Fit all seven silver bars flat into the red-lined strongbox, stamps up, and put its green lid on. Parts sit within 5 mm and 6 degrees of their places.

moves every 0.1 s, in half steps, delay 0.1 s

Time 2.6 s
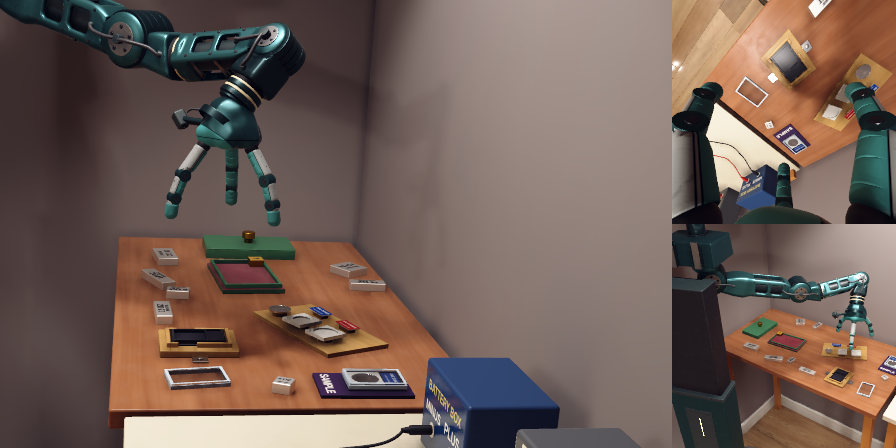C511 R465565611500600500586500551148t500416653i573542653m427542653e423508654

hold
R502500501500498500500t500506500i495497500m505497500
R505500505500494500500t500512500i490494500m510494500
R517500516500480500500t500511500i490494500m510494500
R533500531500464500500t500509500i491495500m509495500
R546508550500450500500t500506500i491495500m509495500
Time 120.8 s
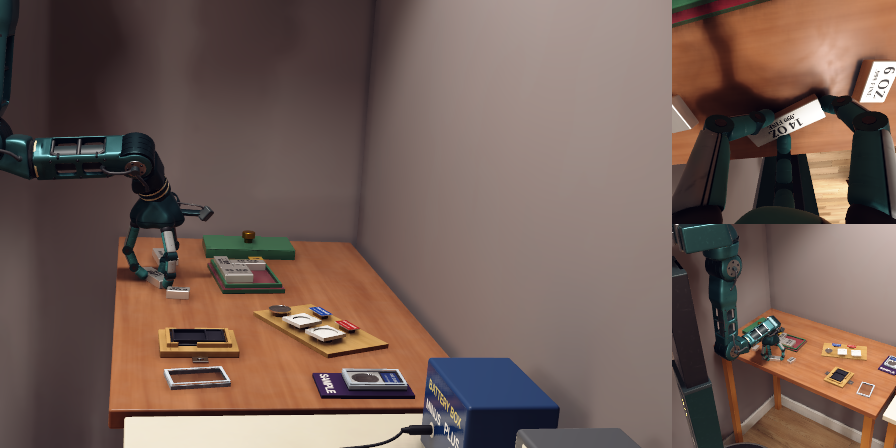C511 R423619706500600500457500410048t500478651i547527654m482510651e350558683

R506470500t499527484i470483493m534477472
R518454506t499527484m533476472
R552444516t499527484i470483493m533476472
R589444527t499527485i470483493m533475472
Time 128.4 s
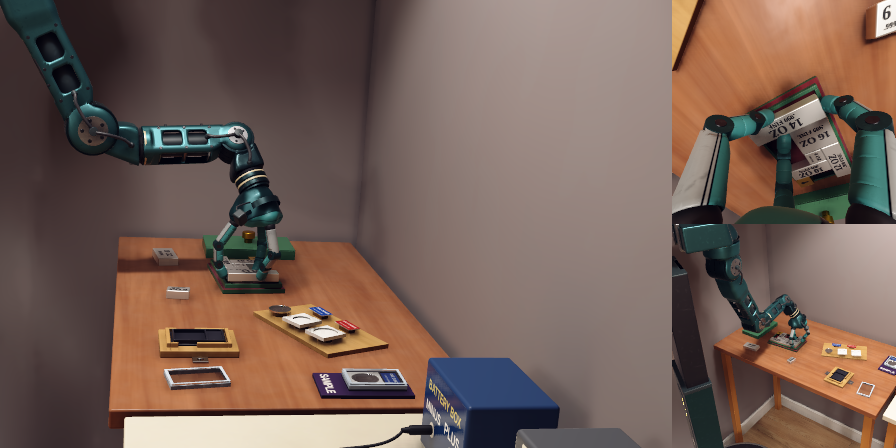C511 R470614704500600500428500570049t500478651i548528653m482510651e394551696

Rt500499500i501501500
Rt500499499i502501500m499501499
Rt500498499i503502500m499501499
Rt500491500i506503500m492504500
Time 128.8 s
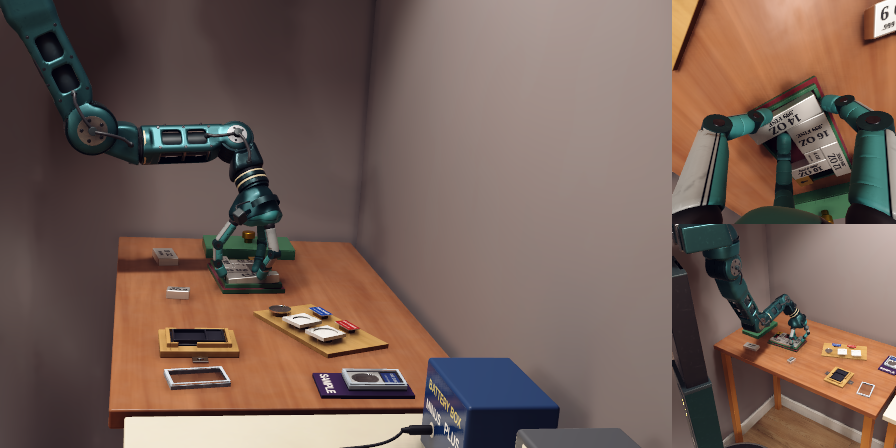C511 R469613704500600500428500569053t500476651i549528653m480511651e394551696

Rt500480501i510506500m482510501
Rt500476502i513508500m477513501
Rt500477501i515509500m477513501
Rt500485500i510506499m484509500
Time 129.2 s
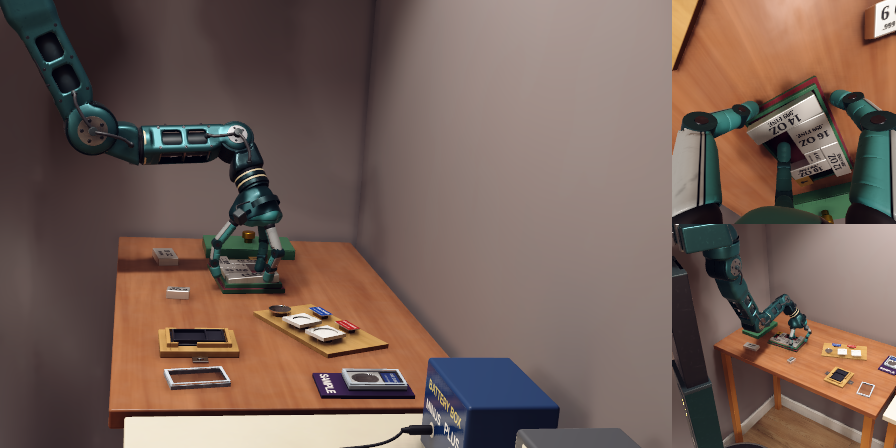C511 R470613704500600500428500569090t500454652i561535653m462522653e394551696

Ri504502499
Ri499499500
Rt500498500i497498500
Ri497498500
Ri496498500
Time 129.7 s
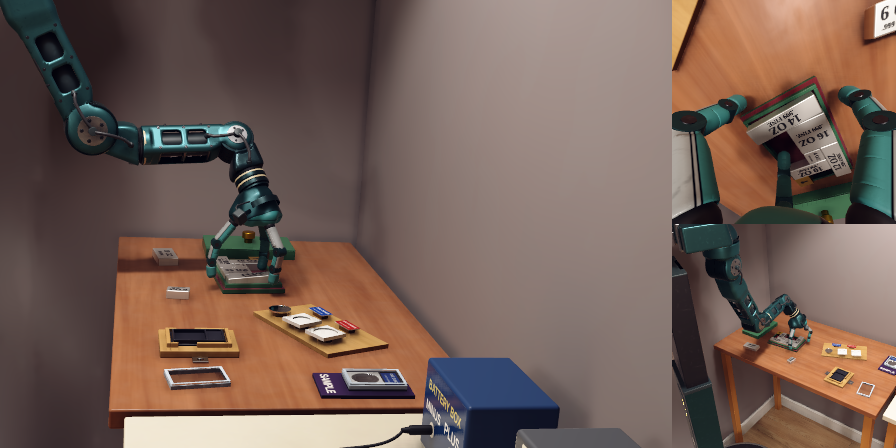C511 R469613704500600500428500569110t500442652i565537653m451529652e394551696

Ri496498500
Ri496498500
Ri496498500
Ri496498500
Ri496498500
Ri496498500
Ri496498500
Ri496497500
Ri495497500
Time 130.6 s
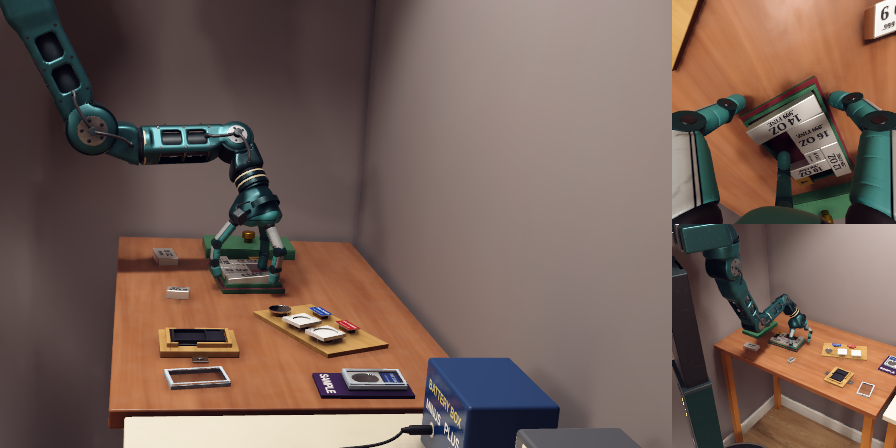C511 R469613704500600500428500569103t500442652i556532652m451529652e394551696

Ri495497500
hold
hold
hold
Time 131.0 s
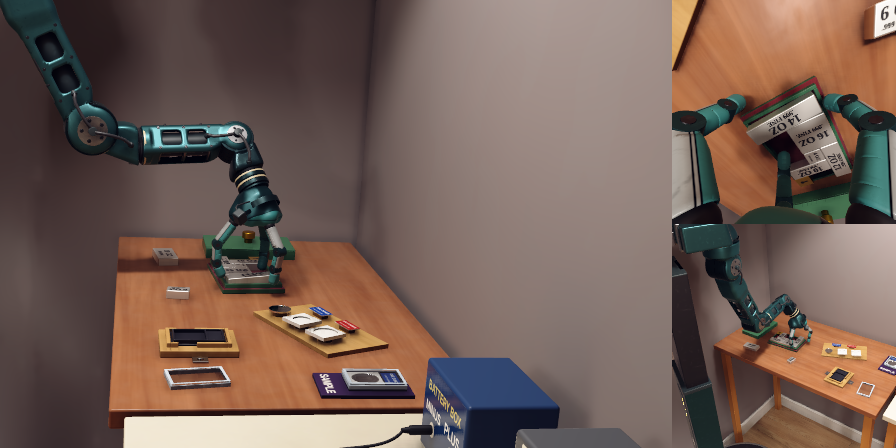C511 R469613704500600500428500569099t500442652i550529652m451529652e394551696

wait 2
R500494498
R500486498
R500478500
R500476500
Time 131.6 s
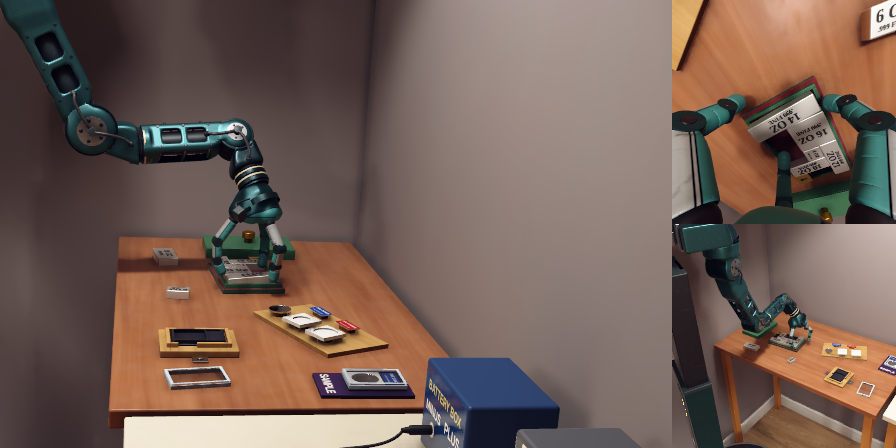C511 R469611704500600500428500570099t500442652i550529652m451529652e394551696

R503484497
R508494492
R516498483
R525500477
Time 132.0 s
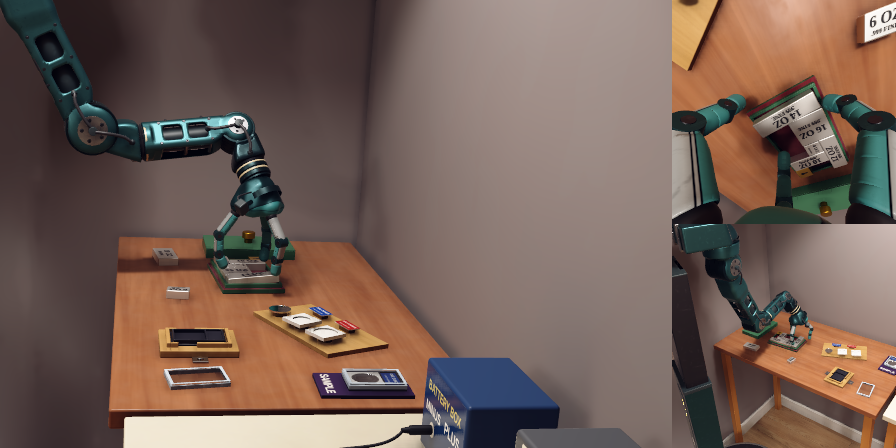C511 R470609703500600500428500570099t500442652i550529652m450529652e394551695

R528500474
R530500472
R528500472
R528500474
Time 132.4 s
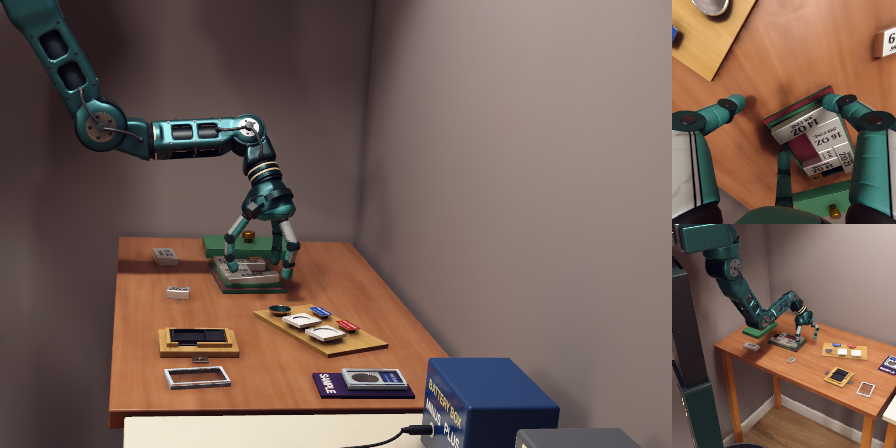C511 R476609697500600500428500570099t500442652i550529652m450529652e399548694

R520500482
R514502488
R505512495
R500520498
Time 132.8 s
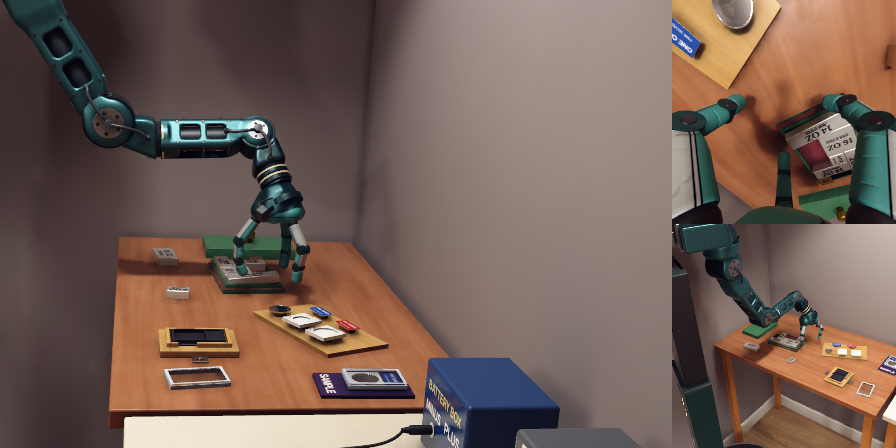C511 R480609694500600500428500569099t500442652i550529652m450529652e403546693

R498524500
R500524500
R500516500
R498508499
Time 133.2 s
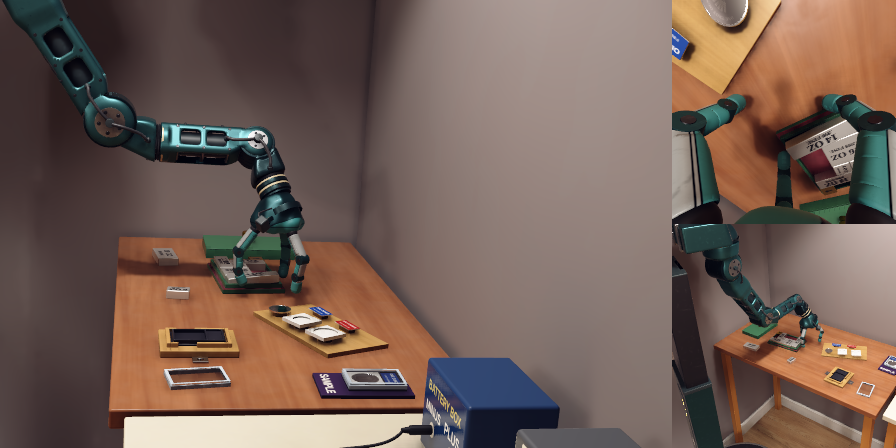C511 R480614694500600500428500569099t500442652i550529652m450529652e403546693

R494504500
R493500498
R491500498
R491500496
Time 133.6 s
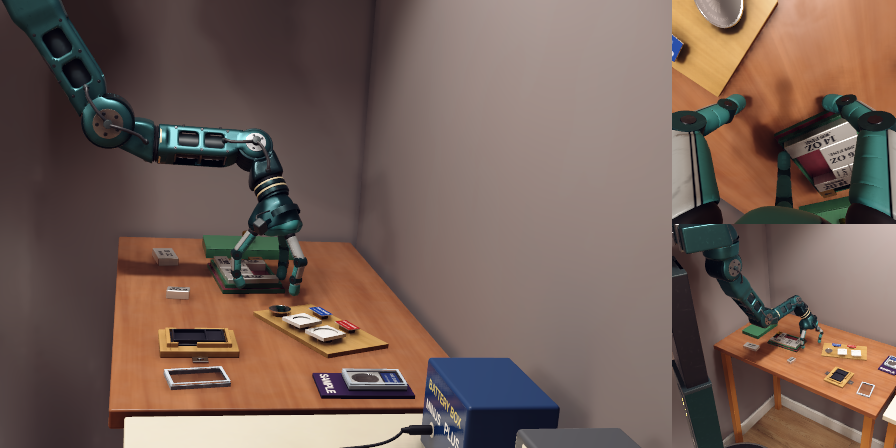C511 R479615694501600500428500570099t500442652i550529652m450529652e402547693

R491502498
R493500498
hold
hold
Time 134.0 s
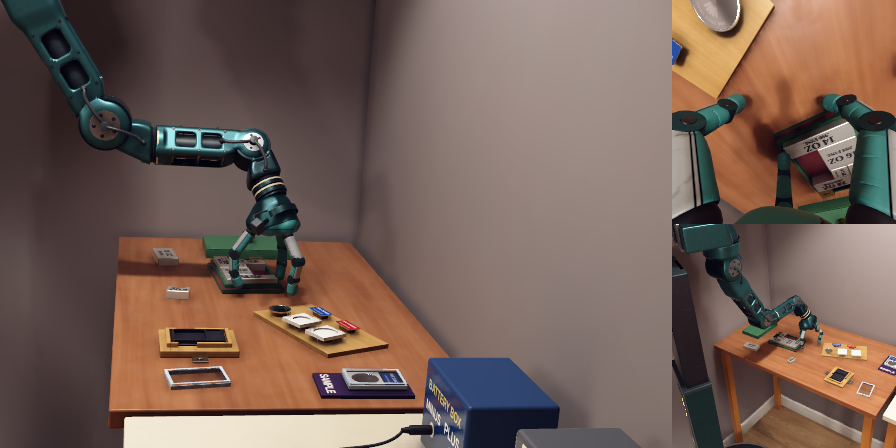C511 R478615693501600500428500570100t500442652i550529652m449530652e401547693

hold
R502496501
R507490502
R507482502m502499500
R502480501
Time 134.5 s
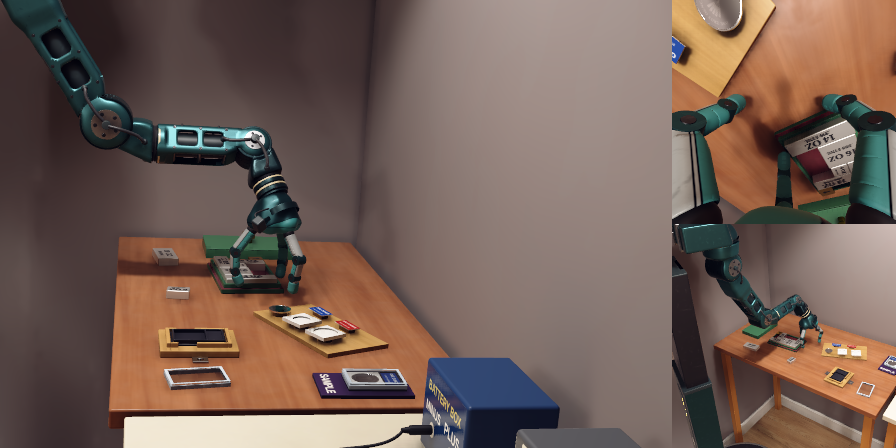C511 R479613693500600500428500570100t500442652i550529652m450529652e402547693

R497486503m500500501
R489496505m499500500
R477500508
R466500511
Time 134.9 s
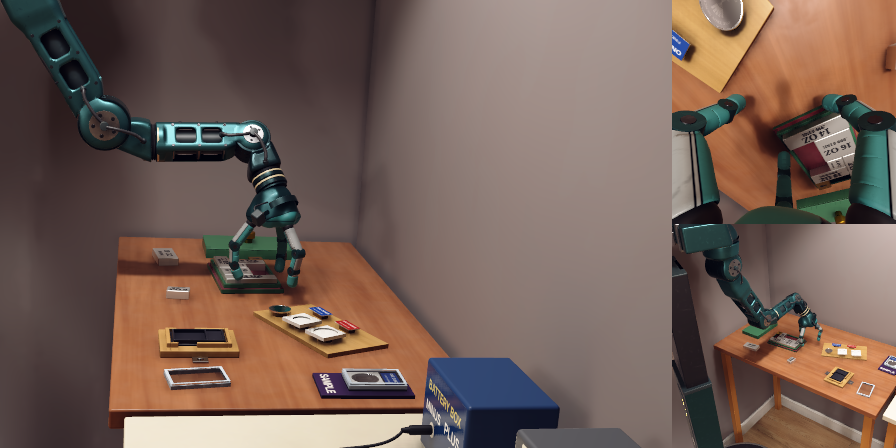C511 R478611694500600500428500570099t500442652i550529652m450529653e401547693

R460500512
R462500514
R471500509
R483502506
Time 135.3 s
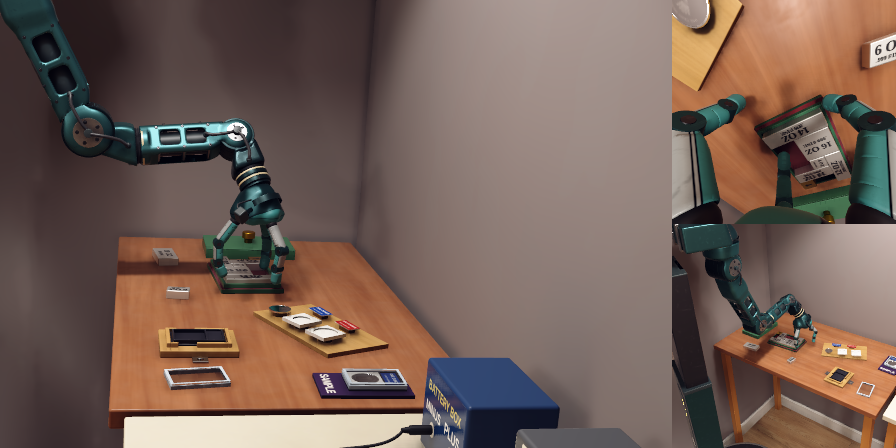C511 R470611697501600500428500569100t500442652i550529652m450529652e394551693

R492506502
R498512500
R500516500
R502516500
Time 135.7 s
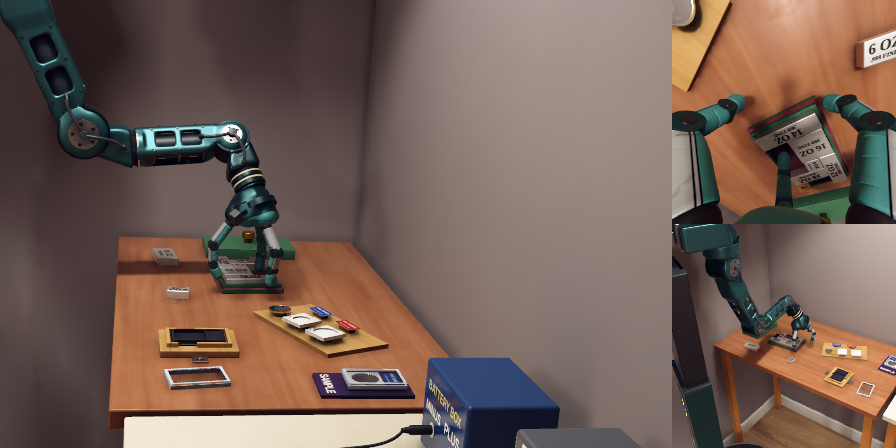C511 R468613697500600500428500569100t500442652i550529652m450529652e392552693

R501510498
R501506496
R500504494
R502502493
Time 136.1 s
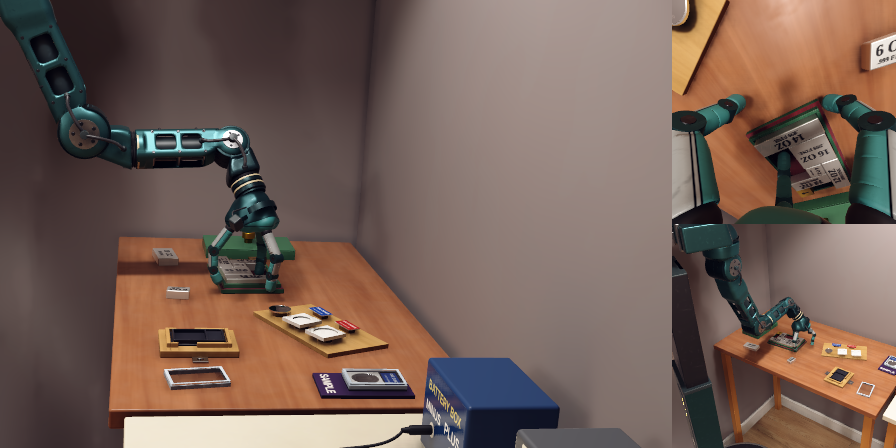C511 R469615697500600500428500570100t500442652i550529652m450529652e392552693

R502500491
R504498491
R502498491m501499500
R502500493
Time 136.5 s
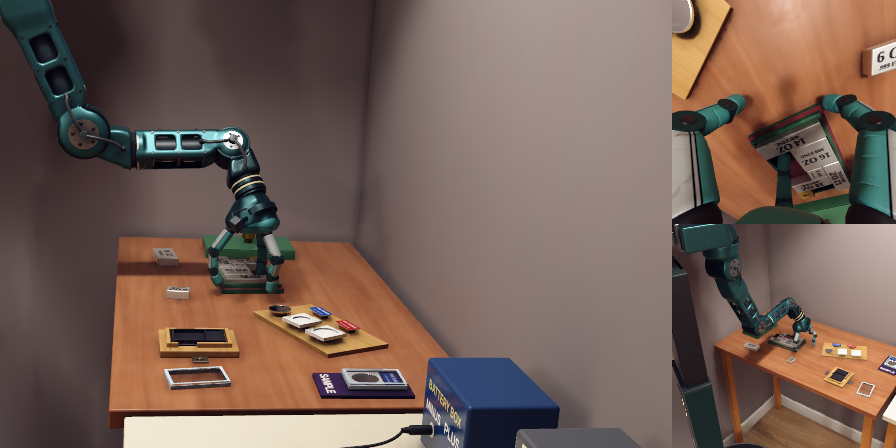C511 R469615695500600500428500569101t500442652i550529652m447530652e392552692

Rm503498500
R501500498
Rm505497501
hold
Rm506497501
hold
R500500498m506496500
R499496502
